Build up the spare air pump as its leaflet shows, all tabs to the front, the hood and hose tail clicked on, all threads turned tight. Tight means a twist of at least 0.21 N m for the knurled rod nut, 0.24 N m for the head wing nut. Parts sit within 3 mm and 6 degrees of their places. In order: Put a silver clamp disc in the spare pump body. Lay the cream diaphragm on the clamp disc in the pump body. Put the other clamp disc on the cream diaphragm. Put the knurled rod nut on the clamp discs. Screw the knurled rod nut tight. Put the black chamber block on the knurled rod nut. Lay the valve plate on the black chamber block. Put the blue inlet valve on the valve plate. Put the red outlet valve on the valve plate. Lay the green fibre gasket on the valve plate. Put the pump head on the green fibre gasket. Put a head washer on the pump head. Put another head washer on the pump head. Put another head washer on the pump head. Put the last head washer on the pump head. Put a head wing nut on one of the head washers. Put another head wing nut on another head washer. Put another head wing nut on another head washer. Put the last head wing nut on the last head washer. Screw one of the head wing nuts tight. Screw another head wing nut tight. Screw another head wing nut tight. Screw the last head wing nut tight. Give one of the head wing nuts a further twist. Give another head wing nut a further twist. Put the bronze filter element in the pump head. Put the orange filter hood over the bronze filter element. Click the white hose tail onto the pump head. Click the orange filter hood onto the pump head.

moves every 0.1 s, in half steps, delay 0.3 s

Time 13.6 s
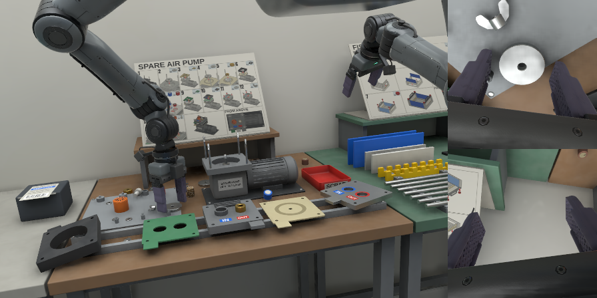C514 R608537546496579561410523463094e625530430 L459601490500600500560500580068e422478450

L499500498500500500478
hold
hold
hold
hold
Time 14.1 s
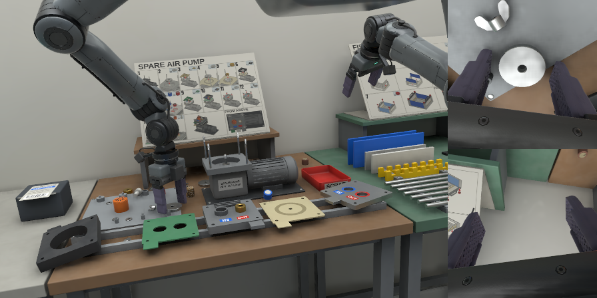C514 R607537545495579561410523463094e625530430 L459601490500600500560500580068e422479451

hold
hold
hold
L500492500500500500493e498492504
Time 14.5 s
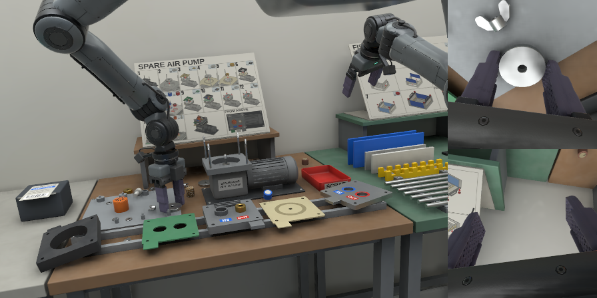C514 R607537545495579561410523463094e625530430 L459601490500600500560499580051e422479451

L498482501500500500504
L500460503
L503438500
L505416503
L511402507
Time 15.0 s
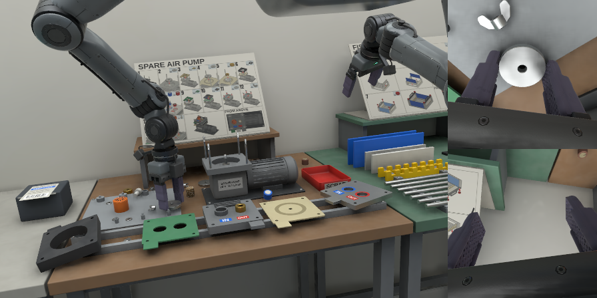C514 R607537546495579561410523463094e625530430 L459598490500600500560500580051e422477451

L519398513
L529400515e491460508
L542406522
L553414531
